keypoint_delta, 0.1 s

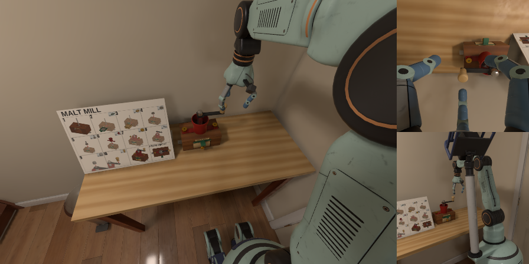R 128 354 439, -2 100 1, -94 -2 33, 83, tips 0 -50 147, 43 25 146, -43 24 147. Base. Camera 1458, 0 77 63, 100 0 0

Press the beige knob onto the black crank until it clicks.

R506482459509498498500502502t500499500i501500500m499500500 B500500500
